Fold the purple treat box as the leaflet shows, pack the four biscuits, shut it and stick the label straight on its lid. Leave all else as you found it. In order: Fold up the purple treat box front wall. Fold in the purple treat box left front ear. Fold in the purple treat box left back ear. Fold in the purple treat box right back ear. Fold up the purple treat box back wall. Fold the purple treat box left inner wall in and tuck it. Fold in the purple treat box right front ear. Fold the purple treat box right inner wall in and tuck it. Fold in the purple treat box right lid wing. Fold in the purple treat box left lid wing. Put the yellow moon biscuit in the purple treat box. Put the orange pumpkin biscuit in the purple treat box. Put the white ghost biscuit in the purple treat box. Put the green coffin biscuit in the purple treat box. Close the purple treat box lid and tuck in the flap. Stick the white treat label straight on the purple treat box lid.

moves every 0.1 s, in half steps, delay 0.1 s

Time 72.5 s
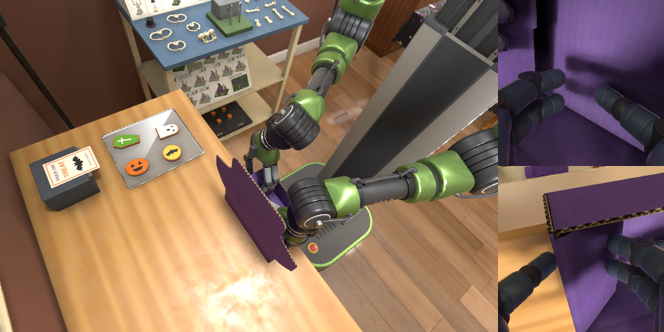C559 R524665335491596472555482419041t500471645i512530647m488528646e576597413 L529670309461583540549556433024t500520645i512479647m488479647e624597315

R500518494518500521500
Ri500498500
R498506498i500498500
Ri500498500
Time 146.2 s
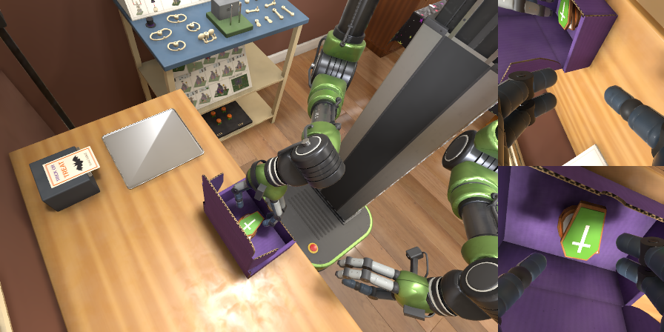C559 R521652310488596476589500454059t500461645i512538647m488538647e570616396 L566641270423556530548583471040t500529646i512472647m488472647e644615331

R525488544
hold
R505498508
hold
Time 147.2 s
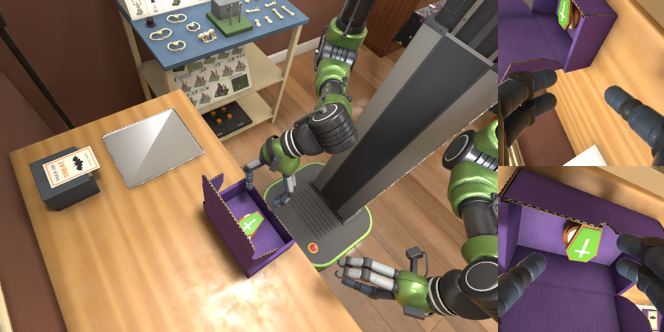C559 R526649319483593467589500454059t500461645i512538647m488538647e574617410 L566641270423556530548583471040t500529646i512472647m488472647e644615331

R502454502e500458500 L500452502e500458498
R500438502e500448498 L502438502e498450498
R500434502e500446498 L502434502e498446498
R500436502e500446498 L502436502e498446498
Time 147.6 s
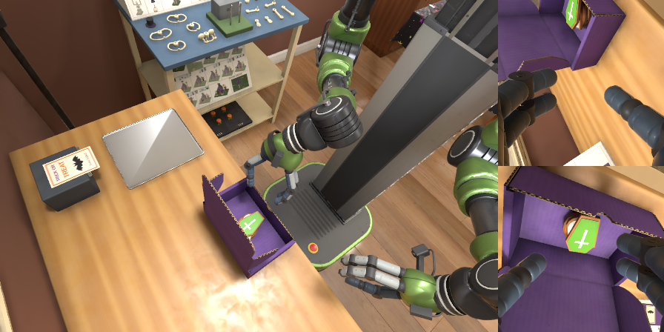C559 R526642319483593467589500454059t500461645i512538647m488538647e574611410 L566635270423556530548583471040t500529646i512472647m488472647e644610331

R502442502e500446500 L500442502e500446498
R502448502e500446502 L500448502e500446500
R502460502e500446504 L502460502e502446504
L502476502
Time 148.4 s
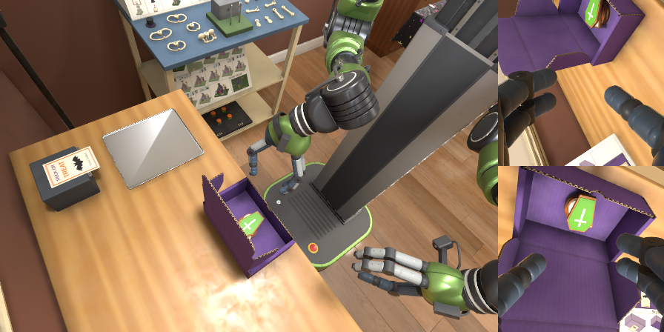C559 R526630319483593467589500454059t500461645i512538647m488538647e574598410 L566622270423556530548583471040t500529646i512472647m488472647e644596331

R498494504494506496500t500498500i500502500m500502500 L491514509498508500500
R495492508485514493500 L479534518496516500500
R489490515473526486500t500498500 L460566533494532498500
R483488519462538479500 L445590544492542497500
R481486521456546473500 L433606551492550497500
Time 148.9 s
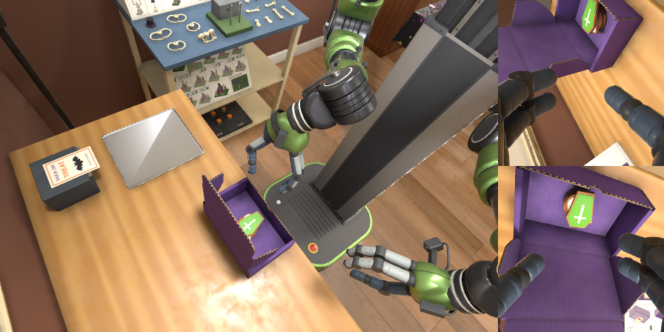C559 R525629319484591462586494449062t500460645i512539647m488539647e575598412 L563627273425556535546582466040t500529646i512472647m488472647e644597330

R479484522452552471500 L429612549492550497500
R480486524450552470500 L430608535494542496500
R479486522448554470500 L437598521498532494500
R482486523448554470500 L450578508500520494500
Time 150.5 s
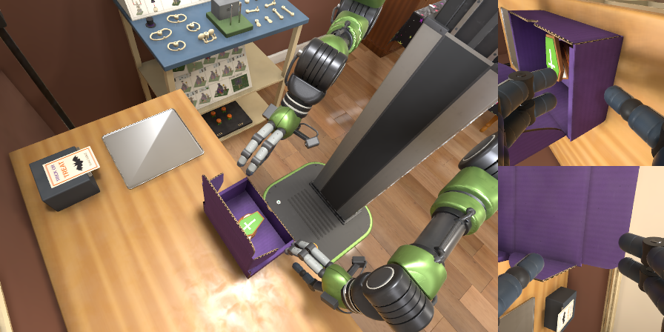C559 R514619317440540430479408466063t500459645i512539647m488539647e582596425 L545657282446561558533579448040t500529646i512472647m488472647e633598315

R514484415495540492500
R511488451498524496500
R507492479498510498500
hold
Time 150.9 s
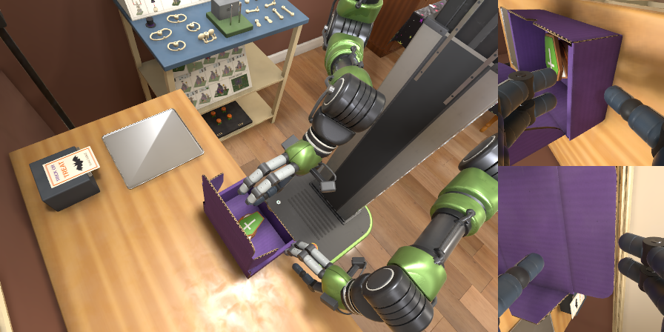C559 R516616300425541447467409476063t500459645i512539647m488539647e573598407 L545657281446561558533579449040t500529646i512472647m488472647e633598315

hold
hold
R500500502
R496502496 L498504502
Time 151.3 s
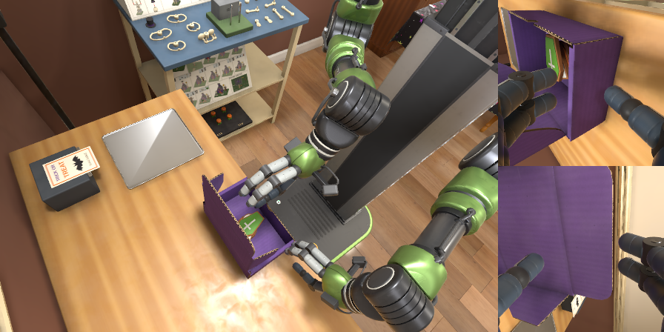C559 R516616300425541448467409477063t500459645i512539647m488539647e573598406 L545657282446561558533579448040t500529646i512472647m488472647e633598315

R487502487 L497512508
R474506474498500502500 L495524512
R461510459496500504500 L495534512500498500500
R459520457494500506500 L497536510
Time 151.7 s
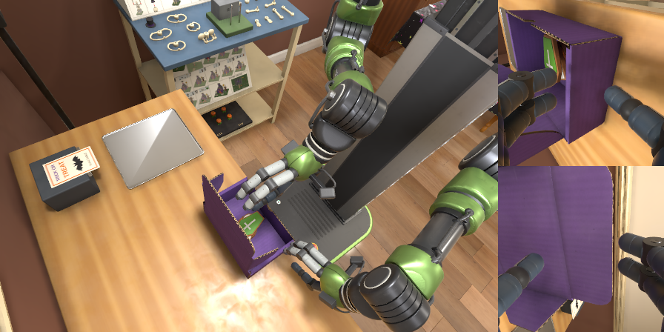C559 R514616298425540448467408477063t500459645i512539647m488539647e573598404 L544658282446561558533579448040t500529646i512472647m488472647e633598315

R465532464495498508500 L498530506
R483538481491498513500 L500520504
R498536496484500523500
R511528509474500534500 L502506504498500498500i500504499
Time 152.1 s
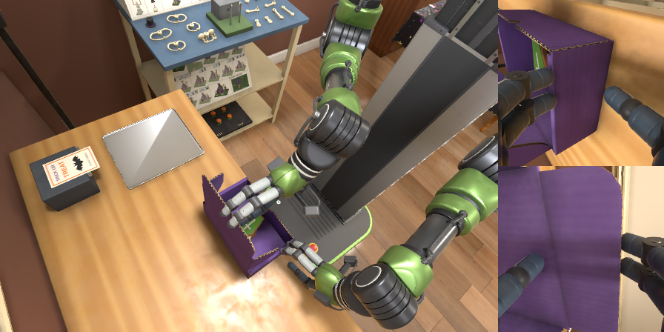C559 R508621291423535446471406480063t500459645i512539647m488539647e571597399 L544663283445560558533579449042t500529646i512468647m488471647e632598315

R517522515469500544500 Li500506499m500502500
R519520517466500551500 Li500507499m500503500
R521524517464500553500 Li500508500
R519532517462498553500 Lm500504500
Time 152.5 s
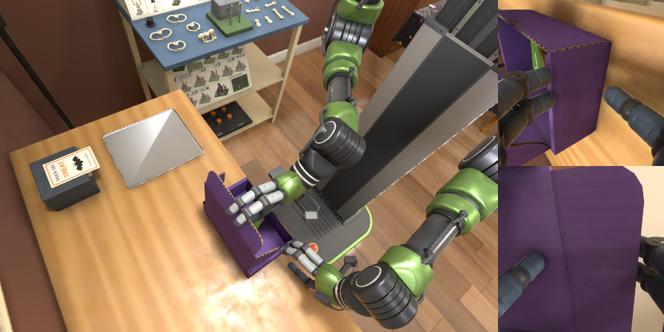C559 R510624293418509444493400495065t500460645i512542647m488542647e574598407 L544664283445560558533579449043t500529646i512468647m488470647e632598314

R519542517462498553500t500498501i500497500 Li500509500
R521554517467496544500m500496500 Li500510499
R523562514478496530500t500496501i500495500 Lm500504499
R521566515493498509500t500501500i500498500m500498500 Li500511498m500505499
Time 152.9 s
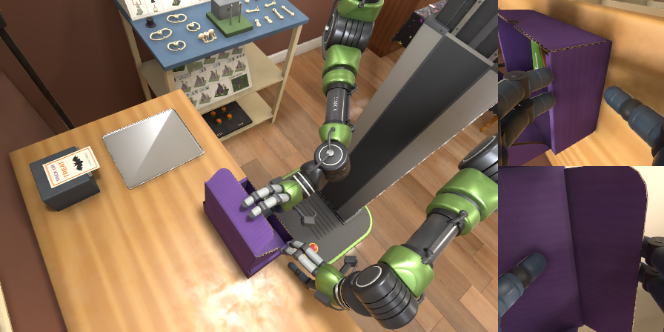C559 R513629295421473445522404515067t500460646i512544647m488544647e574598408 L544663283445560558533579449042t500529646i512468647m488470647e632598314

R517560515509500485500t500508499i500495500m500495500 Li500511498
R511550511524502466500t500515497i500490499m500490499 Li500512498
R507538510533500456500t500520496i500484498m500484498
R500528504536500449500t500493501i500497500m500497500 Li500512498m500505499
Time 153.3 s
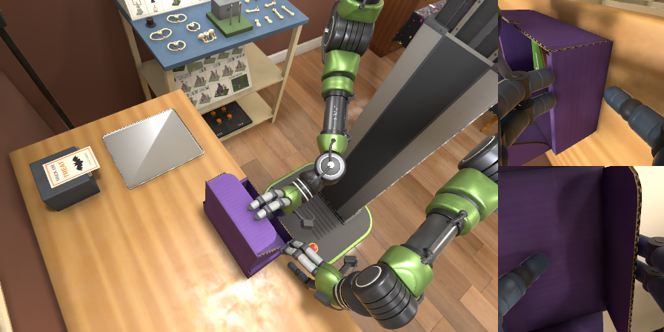C559 R516639297421475444520403514060t500466645i512543647m488543647e574598407 L544663283445560558533579449041t500529646i512469647m488471647e632598314

R496524500538500447500
R489520493536500447500t500485502 Li500513498
R483516487533500452500 Lm500505499
R481512485525500462500 Li500513498
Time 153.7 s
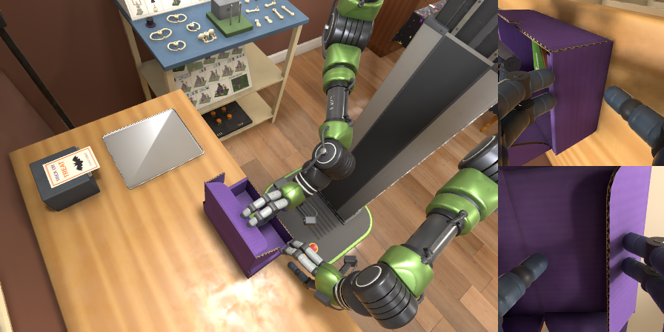C559 R516644297418510443492401494065t500461646i512543647m488543647e574598410 L544663283445560558533579449041t500529646i512470646m488471647e632598314

R485508489516500475500i500495500m500496500 Li500514498m500505499
R498502498m500495500
R513496509i500494499m500494499
R530480524502500496500i500494499 Li500514498
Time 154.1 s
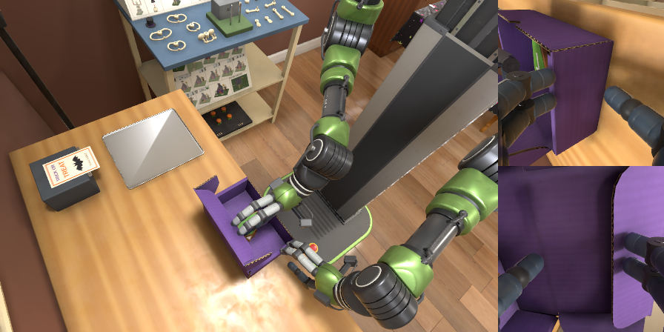C559 R514646295422529445476404483067t500459646i512543647m488543647e573598405 L544663283445560558533579449040t500529646i512470646m488472646e632598314

R547460535m500495499
R549436537504500494500i500496500 Li500515498
R540416529507500491500
R523412516509500487500m500499501
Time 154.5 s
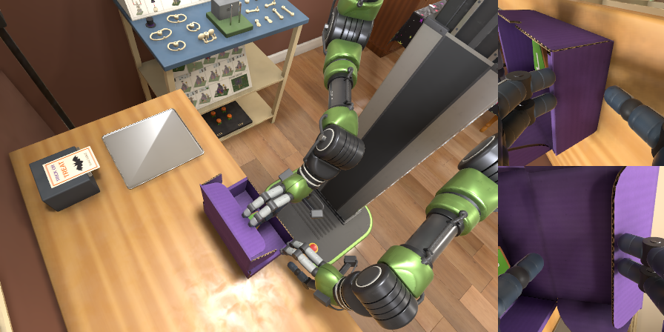C559 R520640300422531445474405482062t500459646i512538646m488538646e574598411 L544663283445560558533580449040t500529646i512471647m488472646e632598314

R508422505509500487500i500501501m500501501
R500446500507500489500i500503501m500503501 Li500515498m500504500
R498470500i500503500 Li500515497
hold
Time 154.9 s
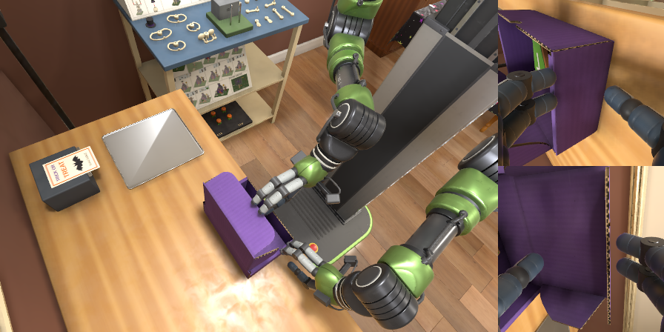C559 R523628301425539447468408478062t500459646i512538647m488538647e574598412 L544663283445560558533580449040t500529646i512471647m488472646e632598314

R500496502 Li500516497
hold
hold
R507498520500498500500t500503500i500498500m500498500 L502500502t500508500i500508498m500495500
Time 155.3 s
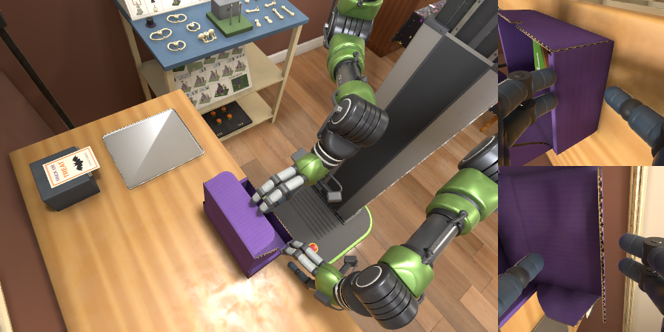C559 R523626302425540447467409477064t500459646i512540646m488540647e574598411 L544663283445560558533580449040t500529646i512471647m488473647e632598314

R513496543500494502500t500512498i500491499m500491499 L504486502i500506498m500493500
R520496577498486502500t500503500i500497500m500497500 L510456495i500505498m500492500
R517496601496476502500t500514497i500489498m500488498 L515424487i500503499
R498498610496460500500t500497501i500501501m500501500 L520394472500498500500i500494501m500497500
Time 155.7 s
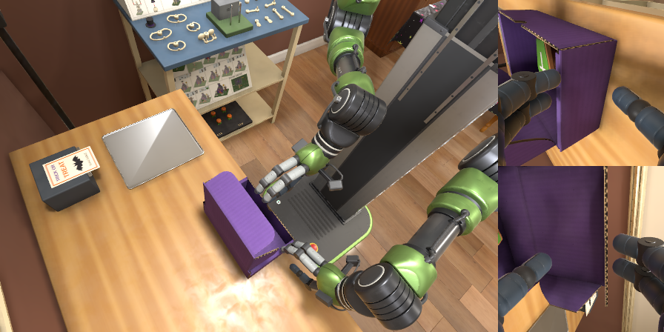C559 R525626309428540444468408475052t500466645i512535646m488535647e576597418 L544660282446561558534579449048t500536646i512475645m488466647e633598315

R473500604498446496500 L520382465500496498500i500490501
R452500590500438494500 L497388462503492492500i500490501
R439500575501434492500 L471402462507486483500
R432500563501432492500 L437416466510480477500
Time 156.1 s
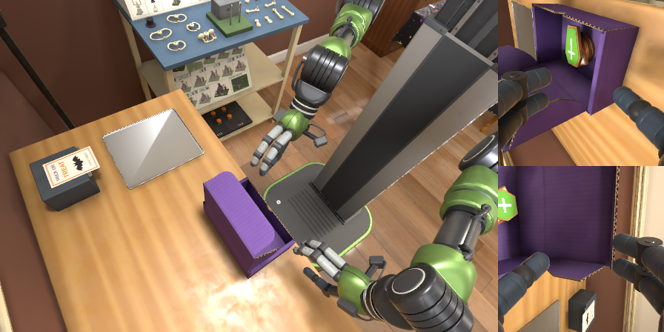C559 R521626325449541425474409467054t500464646i512535647m488535646e588593435 L546641277445562556537578450054t500537646i512466646m488465647e633598315

R424500556503428492500m500501500 L410424470512474471500
R418500534509426491500 L395438485512474471500
R414500506519426491500 L396456505510478477500
R412500472529428492500 L417476522509486485500
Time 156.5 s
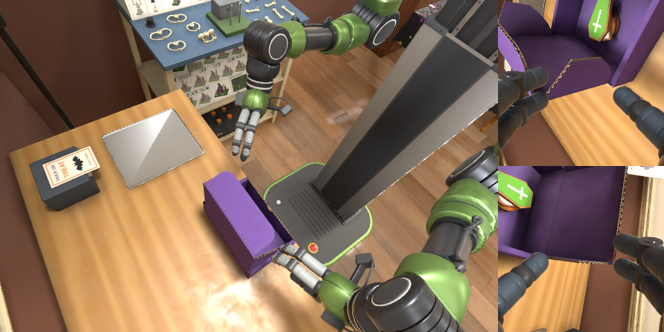C559 R509627333485545412485411456055t500463646i512535647m488536646e592595420 L532629272448567553556574462055t500537646i512465647m488465647e619595304

R410498448538430493500 L442492530
R421496435540436495500 L468498524
R437496428536442495500
R463498434526458496500
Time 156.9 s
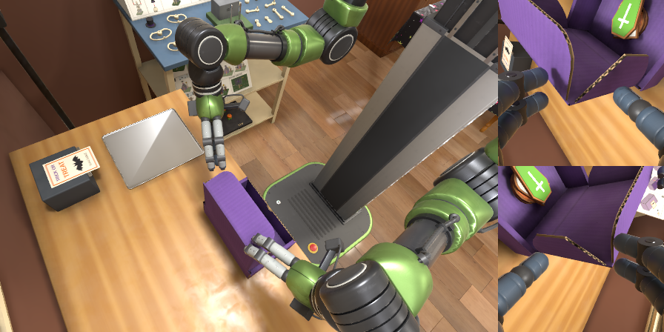C559 R495627325521562424503422438055t500463646i512535647m488536646e561597402 L521628277448568552561572466055t500537646i512465647m488465647e611593300

R488500447514474497500
R506500466
L502498502
hold
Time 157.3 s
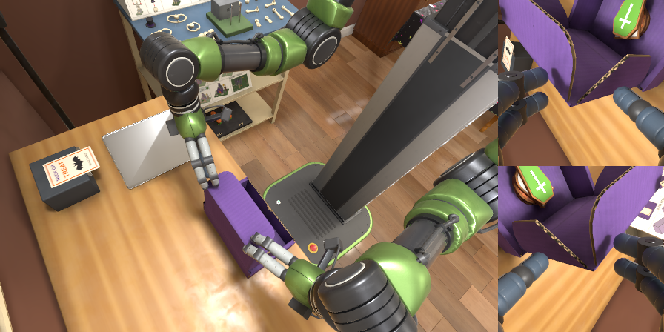C559 R493628317533567434512427432055t500463646i512535647m488536646e547592391 L521628277448568552560572467055t500537646i512465647m488465647e611593301

hold
hold
hold
hold
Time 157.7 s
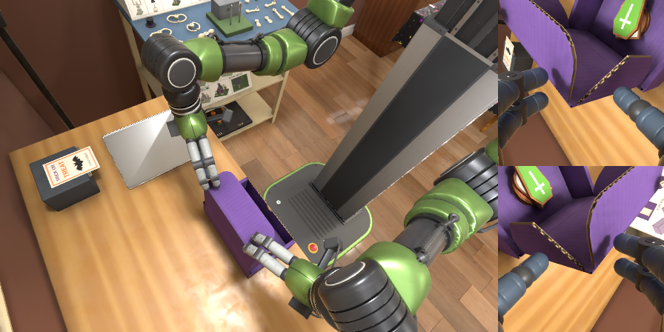C559 R493628316533567434512427432055t500463646i512535647m488536646e547592390 L521628277448568552560572467055t500537646i512465647m488465647e610593301

R504508502496502496500 L502508502504500504500
R506518504492502495500 L502516504509500507500
R513528507479504493500 L507526510513500517500
R521530511470504494500 L513530517516500527500
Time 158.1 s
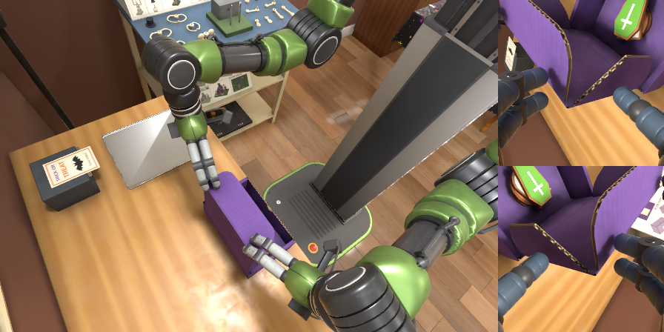C559 R493629316534565432510425434055t500463646i512535647m488536646e547592391 L521629277447565554559575469055t500537646i512465647m488465647e611593301

R529528516462502501500 L522528523513502537500
R537524519458500507500 L528524526509502543500
R540522521457498517500 L532520528499502546500
R542522523460498523500 L534522530493502545500
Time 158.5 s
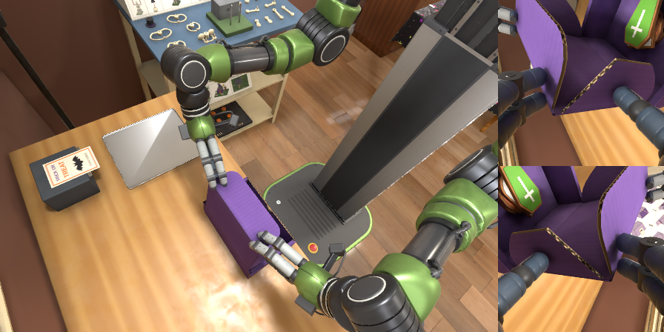C559 R498633319533549419510413452057t500463646i512537647m488538646e554595397 L524633280436548559541587474056t500537646i512464647m488464647e619595304

R540526523464496531500i500499499m500498500 L536524527483504543500
R538528523468494534500m500497500 L534526528479506542500
R536530522471492538500 L534530526475508542500t500501500
R536532522473492540500i500498500 L534532524473508540500
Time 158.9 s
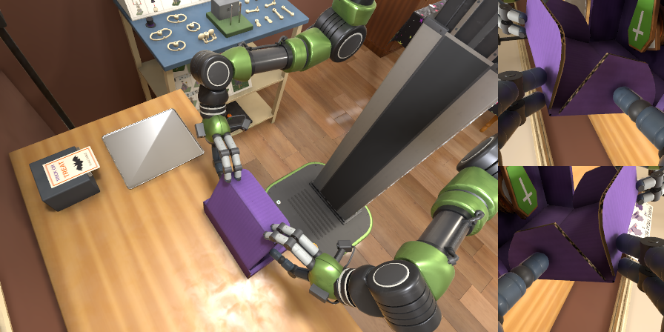C559 R504637322528536411526408471057t500463646i512537646m488538646e568597406 L530637285427536558518592465056t500537646i512464647m488463647e631598314

R534534522473492542500t500499500m500496501 L532534522471508538500m500502500
R531538520475492542500 L529536520469506538500
R527538518477494544500m500495500 L527538518467506536500
R525538516481496541500 L525538516468504534500
